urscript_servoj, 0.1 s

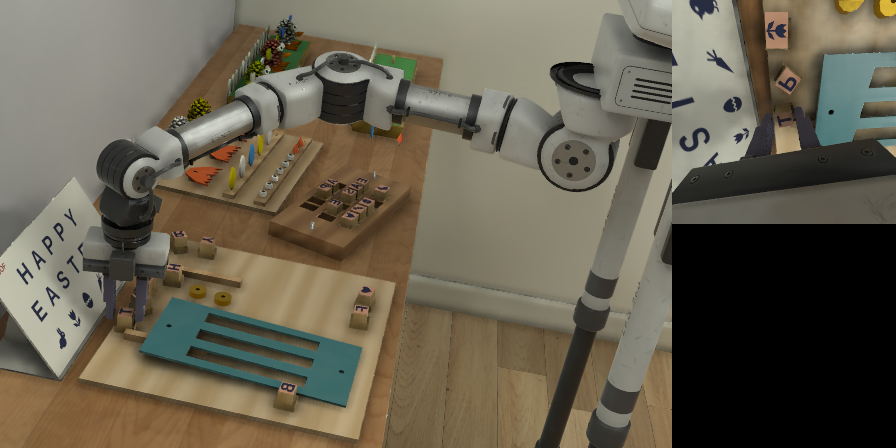R joints 12 93 -103 67 -82 80 135, 834 228 842, 0 0 -100, -99 -16 1, 30. Torso joints 633. Base. Camera 466 1363 1661, 7 -88 -48, -98 -15 13
servoj([0.2015, 1.6264, -1.7941, 1.1681, -1.4296, 1.3946, 2.3582])
rq_move(186)
set_torso([0.633])
set_base([0.000, 0.000, 0.0000])

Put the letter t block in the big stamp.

servoj([0.2012, 1.6221, -1.7970, 1.1680, -1.4326, 1.3898, 2.3588])
rq_move(232)
set_base([0.000, 0.000, -0.0003])
